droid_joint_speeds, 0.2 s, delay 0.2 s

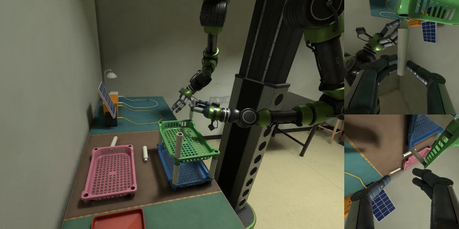R joints -43 -55 139 -40 -78 -4, 283 -196 161, 78 23 -58, 12 86 50, 45, tips 0 -32 145, 12 31 147, -12 31 147. L joints -33 -43 124 144 -12 121, 273 -42 248, 17 -98 -4, 98 17 6, 14, tips 0 17 144, 12 -15 146, -12 -14 146. Torso joints 704. Base. Camera 752 547 538, -48 -77 -42, -87 50 7

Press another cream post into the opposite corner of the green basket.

[0.00, 0.00, 0.00, 0.00, 0.00, 0.00, 0.64, 0.000, 0.000, 0.000, 0.000, 0.000, 0.000, 0.000, 0.000, 0.000, 0.01, 0.01, -0.07, 0.09, -0.06, -0.09, 1.00, 0.000, 0.000, 0.000, 0.000, 0.000, 0.000, 0.000, 0.000, 0.000, 0.000, 0.000, 0.000, 0.00]
